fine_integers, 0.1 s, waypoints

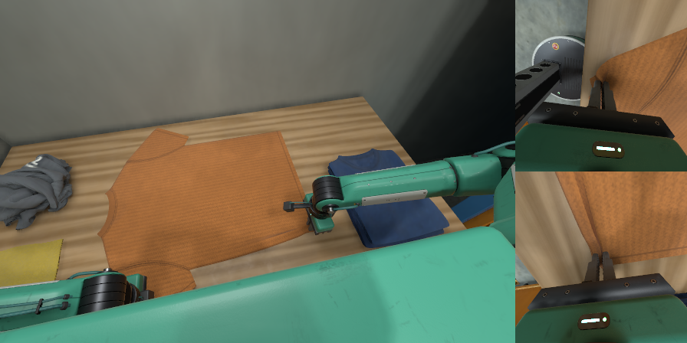R 365 -241 814, 1 0 -100, 100 1 1, 8. L 237 258 814, 0 -1 -100, 100 2 0, 4. Base. Head -12 54. Camera 124 -14 1511, 57 -12 -81, -20 -98 0
36488,-24057,81431,22026,22331,147,757,23670,25828,81444,21969,22302,-137,391,0,0,0,-2020,9509

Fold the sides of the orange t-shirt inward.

36440,-24028,81176,22070,22327,81,811,23663,25863,81392,21922,22353,-198,183,6,-41,-12,-2101,9473
